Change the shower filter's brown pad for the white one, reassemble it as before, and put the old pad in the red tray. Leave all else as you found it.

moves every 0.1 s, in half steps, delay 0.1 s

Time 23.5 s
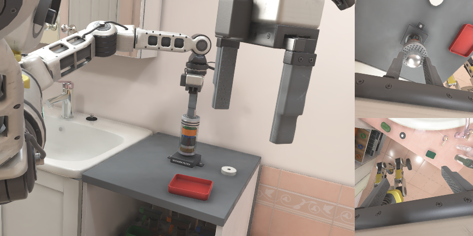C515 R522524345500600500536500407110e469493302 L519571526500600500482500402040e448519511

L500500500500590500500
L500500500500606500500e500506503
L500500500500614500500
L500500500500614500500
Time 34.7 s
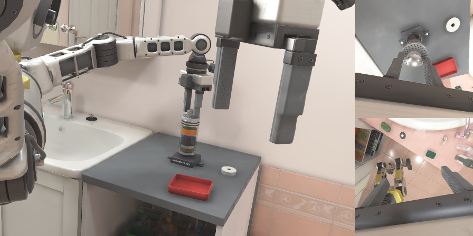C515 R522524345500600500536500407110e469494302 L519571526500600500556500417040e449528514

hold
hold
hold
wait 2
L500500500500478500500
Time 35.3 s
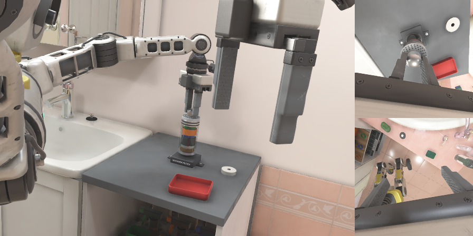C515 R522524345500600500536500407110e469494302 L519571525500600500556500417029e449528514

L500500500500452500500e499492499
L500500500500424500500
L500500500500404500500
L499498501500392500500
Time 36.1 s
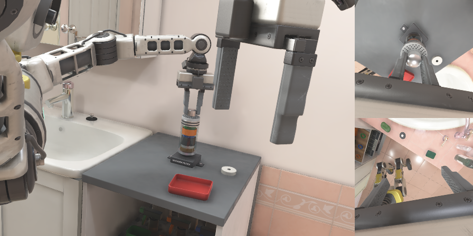C515 R522524345500600500536500407110e469493302 L519571525500600500597500523029e449526514

L499496501500390500500e500490497
L499496501500390500500
L499494501500390500500
L497494500500390500500
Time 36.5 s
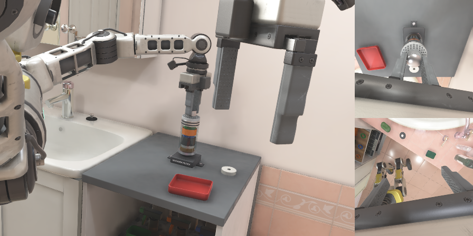C515 R522524345500600500536500407110e469494302 L520571525500600500551500586029e449525514

L497494500500394500500e500490497
L497494500499412501500
L497494500500436500500
L497494500500466500500
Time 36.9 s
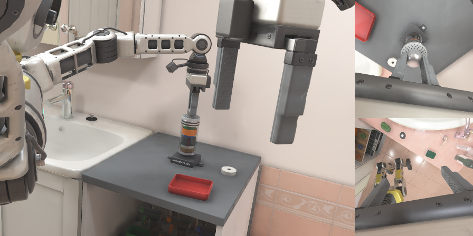C515 R522524345500600500536500407110e469494302 L519571526500600500485500599029e449524513

hold
hold
L499482499
L497466497500504500500
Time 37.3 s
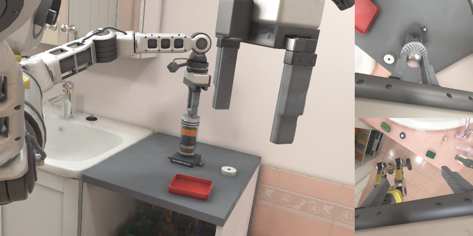C515 R522524345500600500536500407110e469494302 L519570526500600500475500597029e449524513

L491450492500516500500
L484446482500528500500
L467456465500536500500e467472510
L451474450500538500500
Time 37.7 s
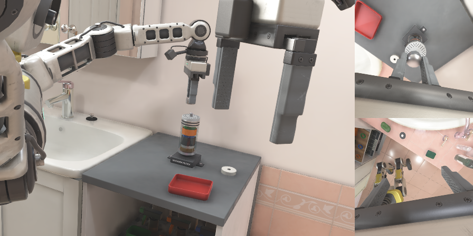C515 R522524345500600500536500407110e469494302 L517560523500600500489500599029e448521513

L440494441499540501500
L440508438499540501500
L445520442499540501500
L451528447500540500500
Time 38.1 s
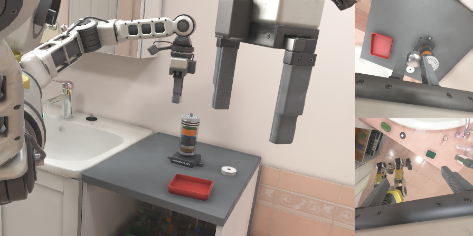C515 R522524345500600500536500407110e469494302 L505559511500600500518500598029e436519518

L457540455500538500500
L463548461499538501500e471516514
L470556467499540501500
L476562473499540501500
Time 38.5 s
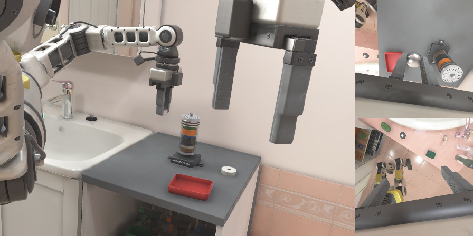C515 R522524345500600500536500407110e469494302 L496568501500600500545500589029e428523522

L481574480500538500500
L485582487500538500500
L493588493500540500500
L497594497500540500500e503526506
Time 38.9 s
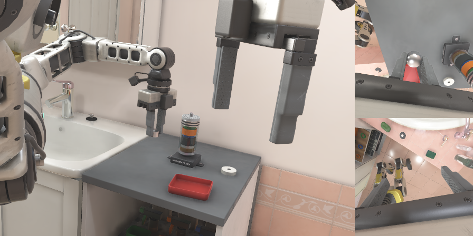C515 R522524345500600500536500407110e469494302 L492584497500600500569500572029e426529524

L500596500500538500500
L500592500500536500500
L500574500500528500500
L500554500499518499500
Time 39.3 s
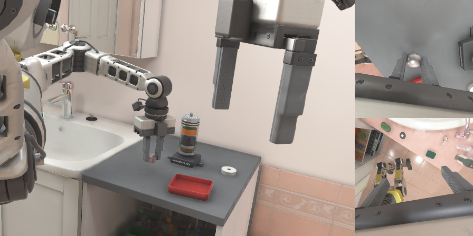C515 R522524345500600500536500407110e469493302 L492604497500600500586500551029e427535526

L500536500499510499500
L500524500
L500512500
hold
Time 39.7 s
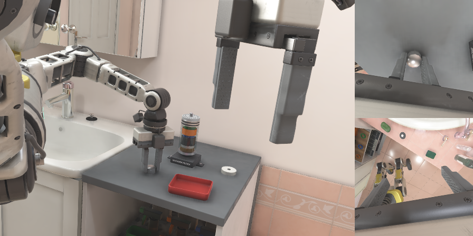C515 R522524345500600500536500407110e469493302 L492611497500600500589500545029e428539526

hold
L500502500500498500523
hold
hold
hold
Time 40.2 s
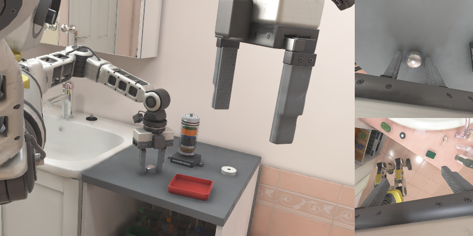C515 R522524345500600500536500407110e469493302 L492611497500600500589500546052e428539526

hold
hold
L500484500501502501500
L500468500501506501506
L500448500506516503500
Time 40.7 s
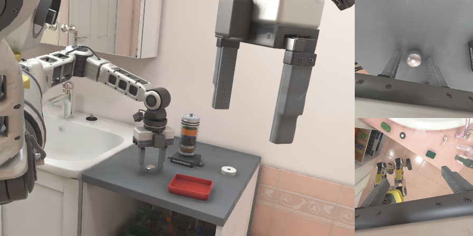C515 R522524345500600500536500407110e469493302 L492609497500600500589500545052e428539526

L500434503510526504506e501468496
L500420503512534505500e504462493
L499416504513536504506e501464493
L499414504513536504500e501468493
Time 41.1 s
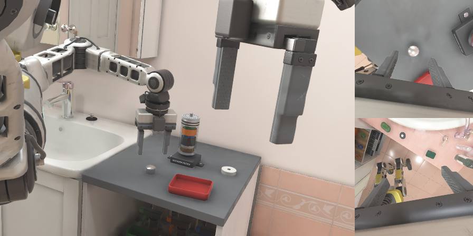C515 R522524345500600500536500407110e469493302 L492595498498600507596500526070e428533525

L502414504511536502505e500464492
L506418508513536501500
L509420514513536501504
L512426522513538501500
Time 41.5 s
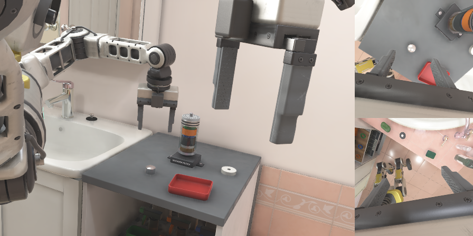C515 R522524345500600500536500407110e469493302 L493577499501599517600499500079e428526523

L518430530514538499500
L526436540514536496500
L532444548514536496500
L538460553513536495500e498488496
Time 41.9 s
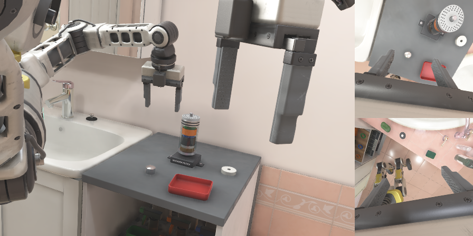C515 R522524345500600500536500407110e469493302 L497562506507596525596500473079e428521522

L541478553513536495500
L541500548513536495500
L542518540511538494500
L541536535511538491500
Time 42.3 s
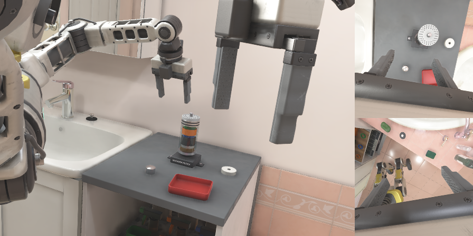C515 R522524345500600500536500407110e469493302 L506559517518594530586500448079e428521521

L541550532511536491500
L541564526511536491500
L541570523509536490500
L536566519507534490500e492528509
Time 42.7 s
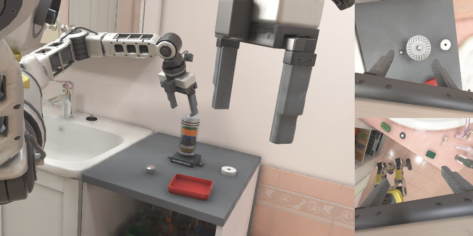C515 R522524345500600500536500407110e469493302 L514570523532590530568500427079e427527524

L533558517505528491500
L525546514505518494500
L518536510
L509518505
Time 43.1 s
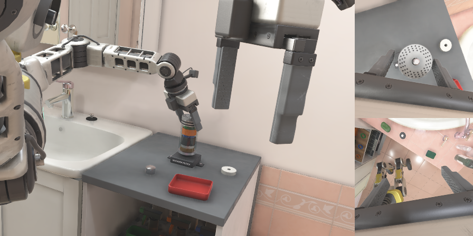C515 R522524345500600500536500407110e469494302 L521582527542587528555500416079e427532525

hold
L500500500
hold
L500500500499500499474
hold
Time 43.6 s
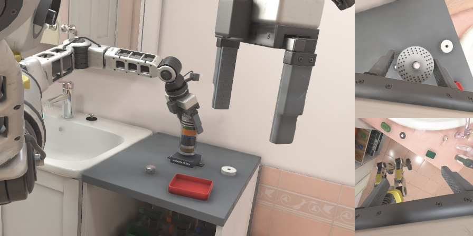C515 R522524345500600500536500407110e469494302 L521583527542587528555500416079e428533525

L500500500500500500500
hold
hold
L500500500500500500495
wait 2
L500482500
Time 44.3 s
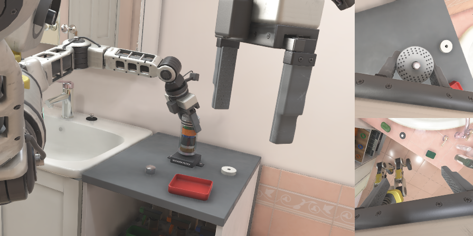C515 R522524345500600500536500407110e469494302 L522583527542587527555500416057e427533525

L500462500
L500434500
L500418500
L500406500e504464490
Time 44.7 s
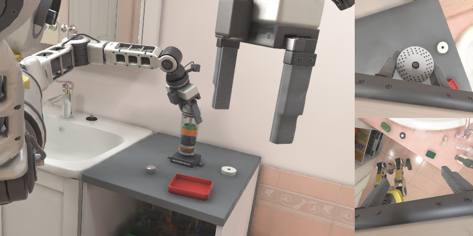C515 R522524345500600500536500407110e469494302 L521574527542587527555500416057e427531525

L501406499e508464488
L500406500e509464487
L500412503e511466485
L502428507500498500500e512472487
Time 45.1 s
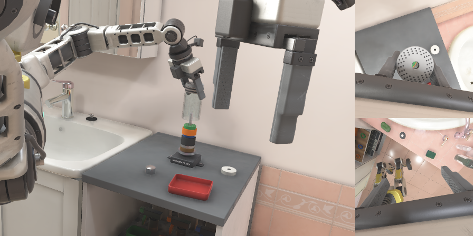C515 R522524345500600500536500407110e469493302 L522554527542587527555500416057e429524522

L504454517500496500500e512482489
L509490538500496500500e508498497
L513524557500496500500e509512502
L515552573500494500500e509522505
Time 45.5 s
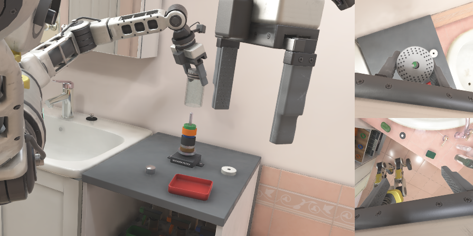C515 R522524345500600500536500407110e469493302 L523547533541587528557500418057e431520520

L518566578501492499500
L516576574501492499500
L513582566500494500500
L510590555500494500500
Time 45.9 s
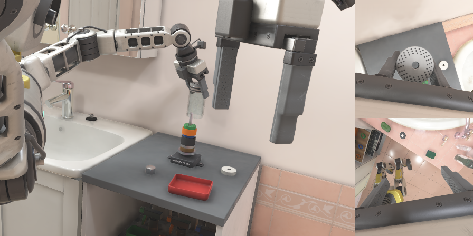C515 R522524345500600500536500407110e469494302 L526562548540587530561500421057e434526521

L509596543501492499500
L507598531501492499500
L505594521500494500500e510530501
L502574510500496500500
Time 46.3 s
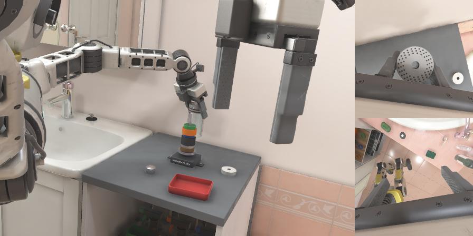C515 R522524345500600500536500407110e469494302 L528582557538587532565499424057e436535522

L500550503
L499532501
L499522501
L500512500
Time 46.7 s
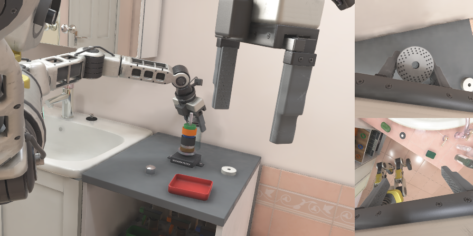C515 R522524345500600500536500407110e469493302 L528593558538587533566500425057e438539523

hold
hold
hold
L499500499500500500522
hold
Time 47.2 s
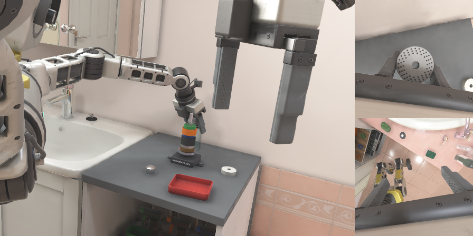C515 R522524345500600500536500407110e469493302 L528594558538587533566500425057e438539523

hold
hold
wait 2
L494484495
L485464487
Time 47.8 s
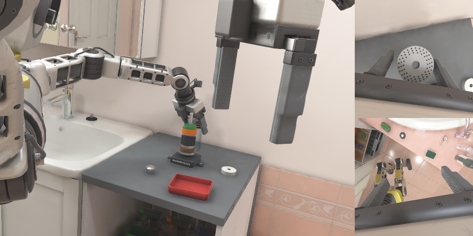C515 R522524345500600500536500407110e469493302 L528594558538587533566500425079e437539523

L475436477503502497500
L466416469504504496500
L460406464504504496500e445466510
L458404460503504497500e449466505
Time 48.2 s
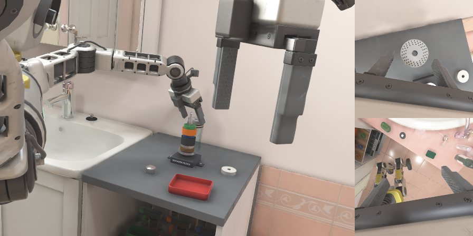C515 R522524345500600500536500407110e469493302 L523581554540585534565500424079e430535525

L458414451503506497500
L459428441504506496496
L462464428504506496500
L470500416503506494492
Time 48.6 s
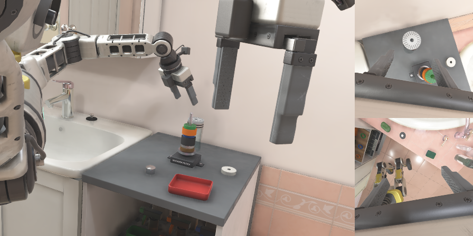C515 R522524345500600500536500407110e469494302 L514563543544583535562500421079e419530526

L482540413503506494500
L495566422504506496500
L514586448504506496500
L533592476503506494500e527516500
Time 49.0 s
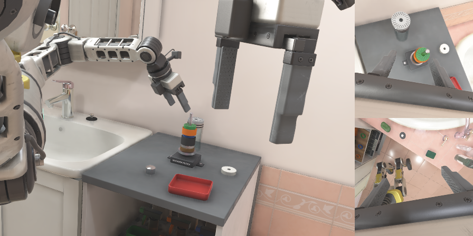C515 R521524345500600500536500407110e469494302 L510569526549580535558500419071e414533527

L545588503503506494500e534514498
L546574520503504494497
L538556521
L526536516501502499500
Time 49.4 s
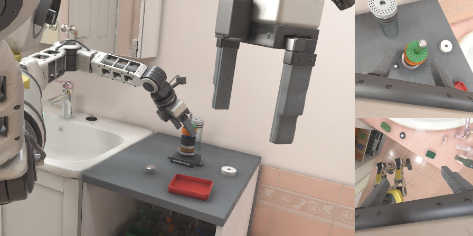C515 R522524345500600500536500407110e469494302 L518587525553577535555500417068e420536527

L513518509
hold
hold
hold
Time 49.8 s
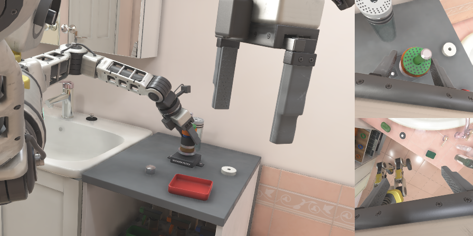C515 R522524345500600500536500407110e469494302 L522592527554576535555500416068e423538527

hold
hold
L500500500500500500472
hold
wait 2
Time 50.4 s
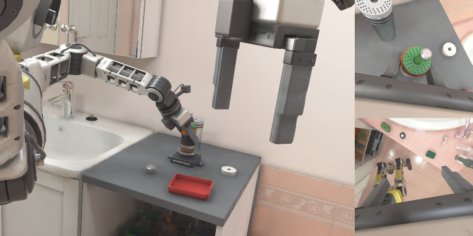C515 R522524345500600500536500407110e469494302 L522592527554576535555500416046e423538527

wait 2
L499482501
L499460501
L500430500
L500412500
